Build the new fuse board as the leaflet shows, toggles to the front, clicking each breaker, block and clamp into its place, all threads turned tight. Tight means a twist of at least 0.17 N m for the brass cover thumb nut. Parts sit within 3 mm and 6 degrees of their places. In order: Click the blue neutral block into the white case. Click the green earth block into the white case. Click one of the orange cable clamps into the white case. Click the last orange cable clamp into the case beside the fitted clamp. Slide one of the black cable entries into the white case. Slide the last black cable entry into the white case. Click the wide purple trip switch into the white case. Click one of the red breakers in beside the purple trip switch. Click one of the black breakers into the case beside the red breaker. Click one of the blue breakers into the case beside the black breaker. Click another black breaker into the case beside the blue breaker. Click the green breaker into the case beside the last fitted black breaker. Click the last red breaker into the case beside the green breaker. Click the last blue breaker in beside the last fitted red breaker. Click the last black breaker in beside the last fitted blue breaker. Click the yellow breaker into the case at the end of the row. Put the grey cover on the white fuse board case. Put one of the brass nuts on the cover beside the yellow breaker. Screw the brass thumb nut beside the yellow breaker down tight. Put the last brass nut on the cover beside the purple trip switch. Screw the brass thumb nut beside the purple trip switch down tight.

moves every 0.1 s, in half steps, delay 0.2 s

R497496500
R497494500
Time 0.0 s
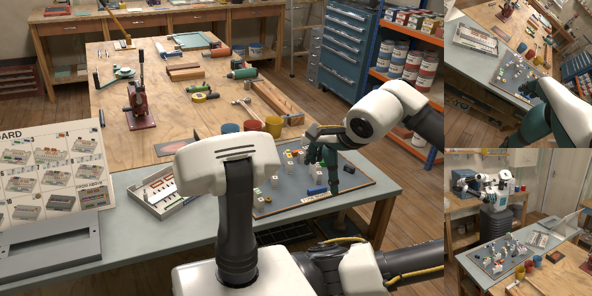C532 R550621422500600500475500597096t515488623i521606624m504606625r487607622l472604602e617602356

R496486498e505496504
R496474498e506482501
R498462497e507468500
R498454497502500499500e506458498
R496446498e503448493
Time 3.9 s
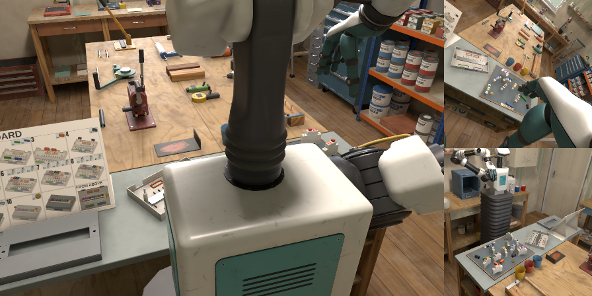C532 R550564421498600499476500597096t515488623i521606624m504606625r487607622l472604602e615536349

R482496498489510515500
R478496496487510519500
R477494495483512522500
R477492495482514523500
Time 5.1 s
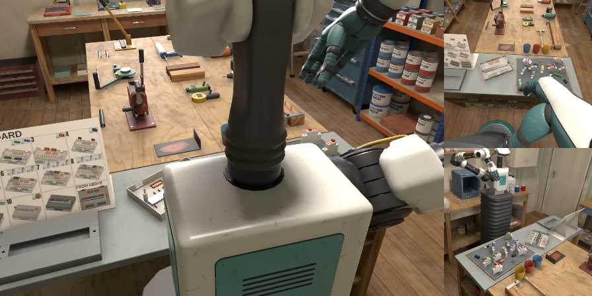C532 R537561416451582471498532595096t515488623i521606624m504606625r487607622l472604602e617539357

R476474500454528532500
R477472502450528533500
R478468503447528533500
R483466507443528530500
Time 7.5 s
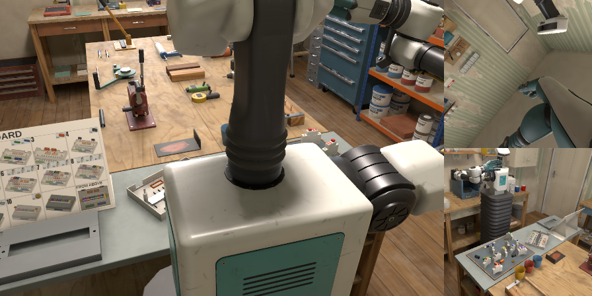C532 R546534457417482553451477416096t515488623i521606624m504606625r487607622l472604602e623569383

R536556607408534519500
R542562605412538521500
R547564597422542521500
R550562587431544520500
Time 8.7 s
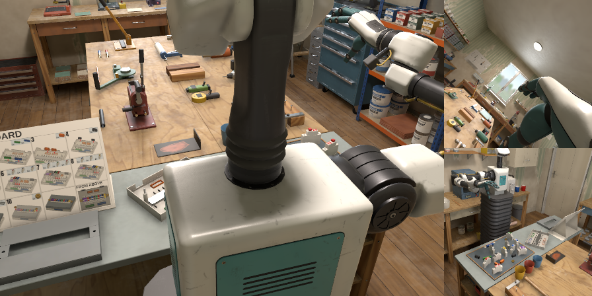C532 R578569506473555579460419543096t515488623i521606624m504606625r487607622l472604602e623579384

R553488506499526464500e500514500
R556488502495522472500e497514507
R553496499488518484500e495522511
R545512498482512496500e494534512
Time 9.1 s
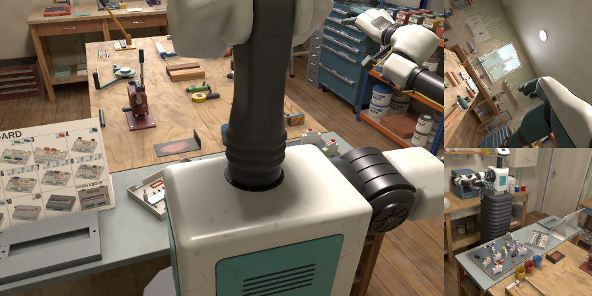C532 R591569509507557582450431552096t515488623i521606624m504606625r487607622l472604602e623580384

R531516495477506506500e492532516
R513520494475498513500e491534519
R496526491474490516500e486532522
R483526490474484516500e486530525
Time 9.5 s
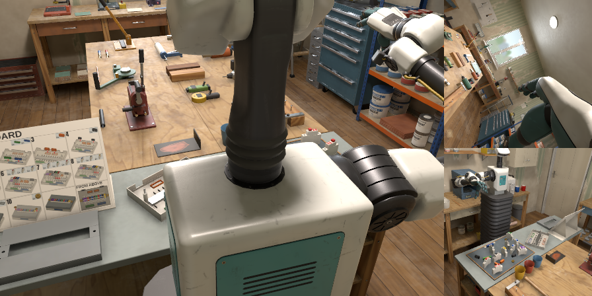C532 R601571509517565574452440564096t515488623i521606624m504606625r487607622l472604602e622586386

R474528487474480516500e482528527
R467526484475476513500
R466528483476472505500
R472526481479472498500
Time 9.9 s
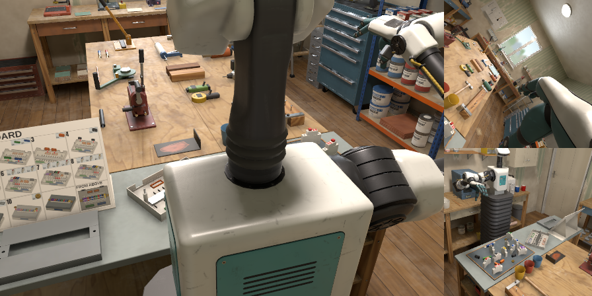C532 R598577507502578563452446569096t515488623i521606624m504606625r487607622l472604602e619592392

R479528481481474494500
R489530481483478490500
R499532481484480487500
R504532482484482484500
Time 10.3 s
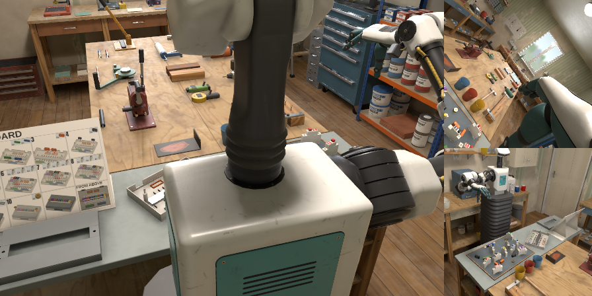C532 R593584503491586550439456566096t515488623i521606624m504606625r487607622l472604602e614596398

R510532483484484484500
R513532484486486483500
R516532484487488485500
R517532483487488485500
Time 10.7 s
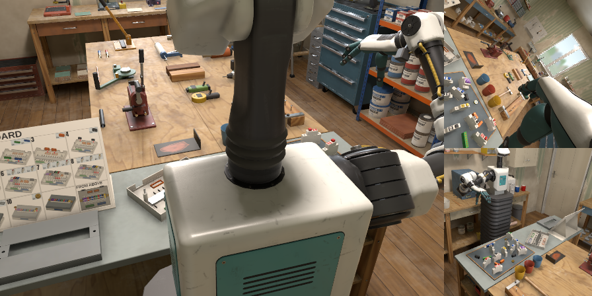C532 R594591499494592539427469562096t515488623i521606624m504606625r487607622l472604602e611598402

R516528481485488486500
R514524482486490488500
R514522482489492488500
R513520484489492488500
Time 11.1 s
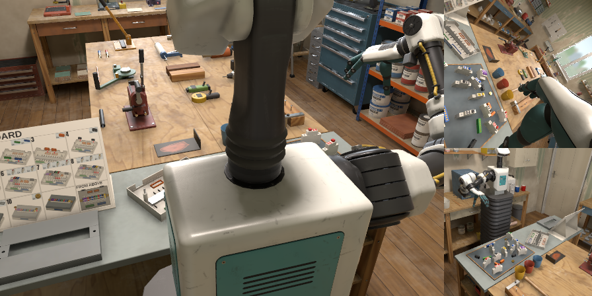C532 R597598496500595530420482557096t515488623i521606624m504606625r487607622l472604602e609599405

R511518485490492490500
R508514487491494491500
R509510489493496493500
R506508488494496495500
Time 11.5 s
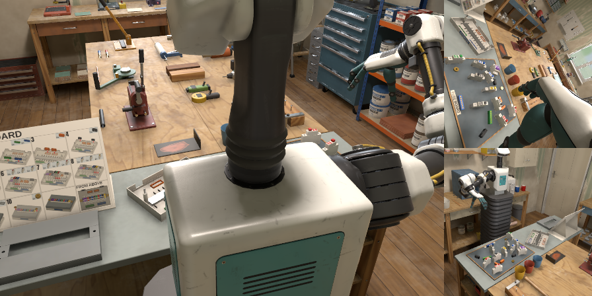C532 R601603493506597523416493553096t515488623i521606624m504606625r487607622l472604602e607600406

R503506490495496496500
R501502492
R499500496
hold
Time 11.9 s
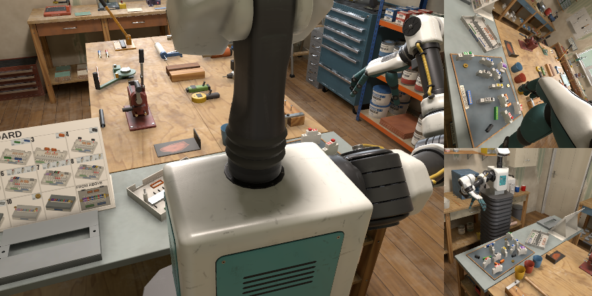C532 R603606491509598519414498551096t515488623i521606624m504606625r487607622l472604602e606600407

hold
R498496497
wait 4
R497492495
hold
R497494495
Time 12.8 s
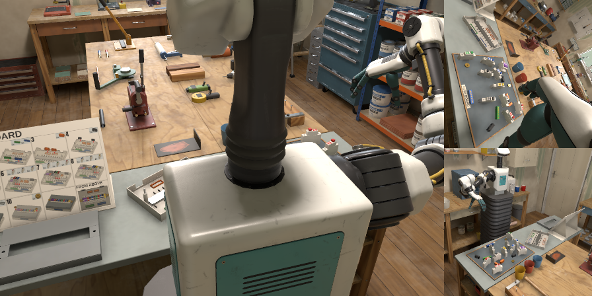C532 R603606491509598518414499550096t515488623i521606624m504606625r487607622l472604602e607600407

hold
hold
hold
Rm500499500
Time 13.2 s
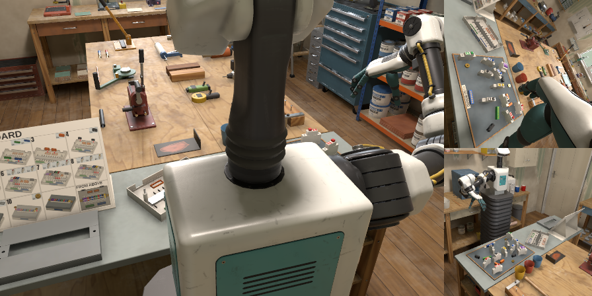C532 R603606491509598518414499550096t515488623i521606624m504606625r487607622l472604602e607600407

Ri498500500m500488501r500494501l500499501
Ri496500500m500457488r500467498l502482507
Ri495500500m501443464r502439474l505451500
Rm502458455r502446453l507438474
Ri498500500m502482467r504472453l505458452
Rr502494475l503486463
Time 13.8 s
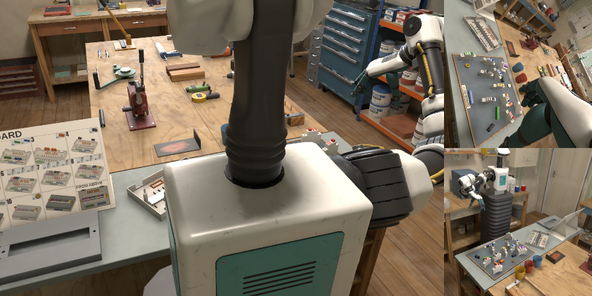C532 R603606491509598518414499550081t515488623i517606624m504561611r486568617l473580609e607600407

Rm500498493r500499493l500502483
Rr500500494l501501494
R496502498499504498500t500510501i500490501m500500497
R490512500499516498500t500509502i500492502m500500498
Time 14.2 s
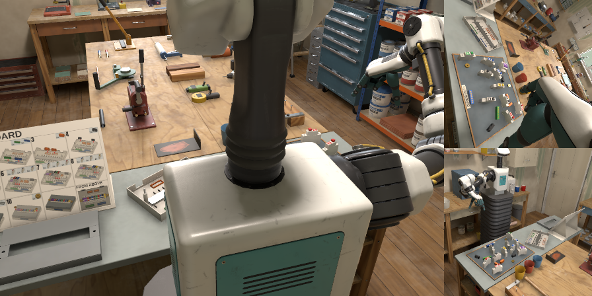C532 R603606491509598518414499551072t515488623i515605624m506544577r490540571l478539563e607600407

R482526503500530500500t500505501m500500499
R476542505502546499500t500511502i500488502m500500499l500500499
R470556506502558499500t501527501i501472501m500500497r500500497l500500498
R469562508502566499500t500502500i500499500m500500501r500501500l500501500
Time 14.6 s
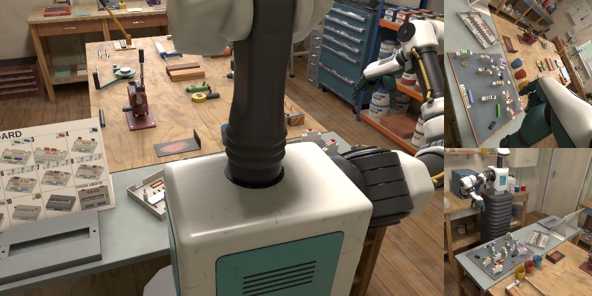C532 R601608491512598516419500559060t515496625i515598626m506543574r490540566l479539560e608602404

R467564509501568502500t500512499i500490499m500500499r500501499l500501499
R465566510501570502500t499486498i499515498m500500502r500500502l500500501
R466566511500570500500r500500501
R468566513499570498500
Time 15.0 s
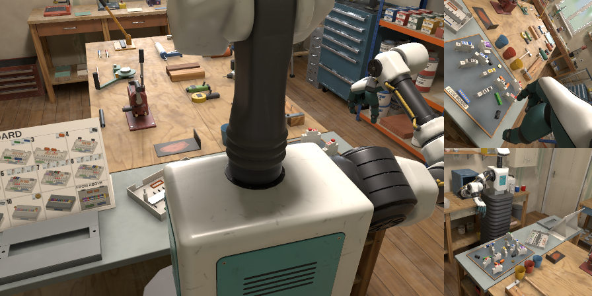C532 R596621492518598510452500587040t515509626i515584627m506543573r490540565l479540559e610610397

R468568513499570498500
R468568510499570498500
R469566508499570498500i500501500
R469566508499572498500
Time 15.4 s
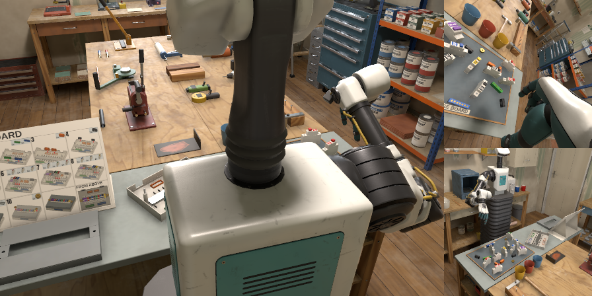C532 R590635495520598501497500600055t515499624i515594625m506543574r490540566l479539559e591630403

R469566508499570498500
R470566509499568498500
R470568509499570498500
R468568510499570498500
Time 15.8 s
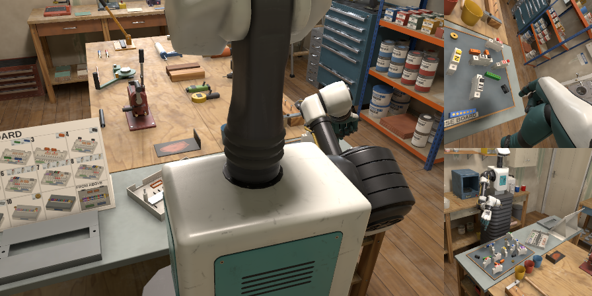C532 R585648497517598491544500590056t515499624i515595625m506543574r490540566l479539559e567639409

R470566509499570498500
R471560508499564498500
R477550506500556500500
R482536503500542500500
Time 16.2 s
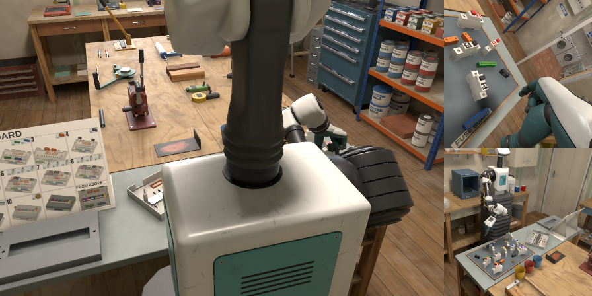C532 R579663499512598483581501559056t515499624i515595625m506543574r490540566l479539559e551637415

R490522500500526500500
R493508497500512500500
hold
hold
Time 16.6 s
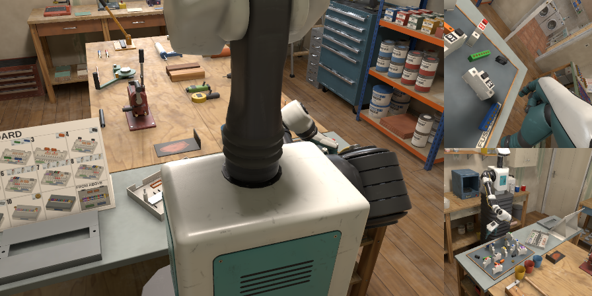C532 R575671500506598480595501532056t515499624i515595625m506543574r490540566l479539559e545631421

hold
R500512497
R502530499
R502552499
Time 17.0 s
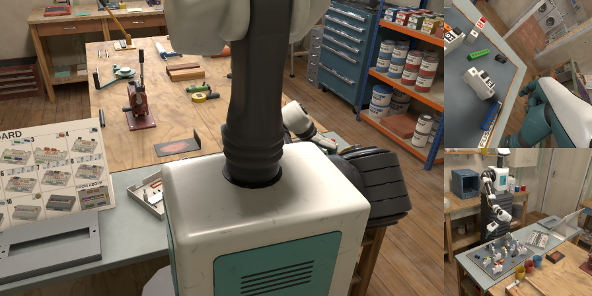C532 R575672500506598480595501530056t515499624i515595625m506543574r490540566l479539559e544631421

R499562498
R499568498
R498564497502500499500
R499550498
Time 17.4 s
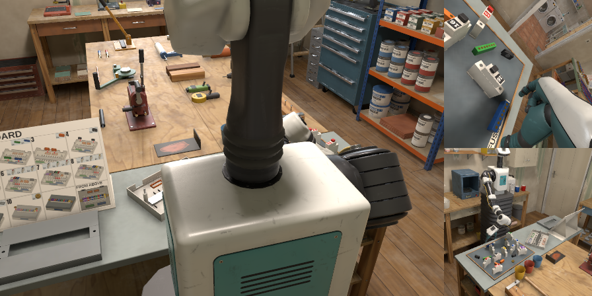C532 R575683500506598479595501530056t515499624i515595625m506543574r490540566l479539559e544631421

R498534497
R499516498
hold
hold
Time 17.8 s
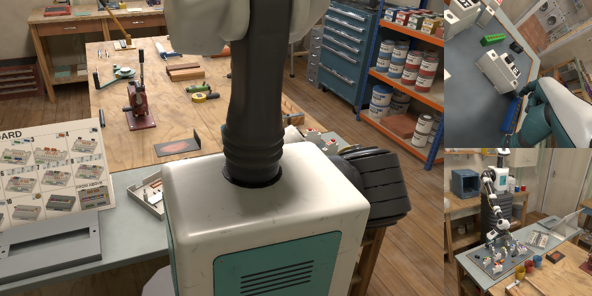C532 R575693500506598480595500530056t515499624i515595625m506543574r490540566l479539559e542629423

R499494496
hold
hold
hold
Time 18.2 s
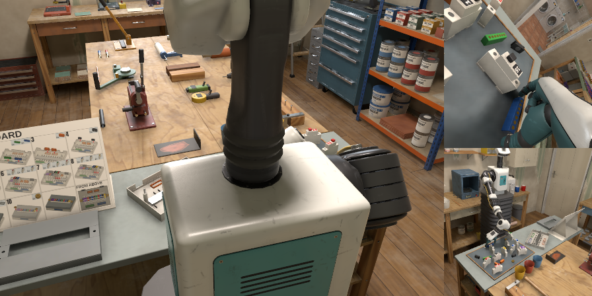C532 R575693500506598480595500530056t515499624i515595625m506543574r490540566l479539559e542628423

Rt500512500i500488500
hold
Rt500503500i500499500
Rt501510500i501491500m500500499r500500499l500500499
Rt502527498i503473498m500500497r500500497l500500498
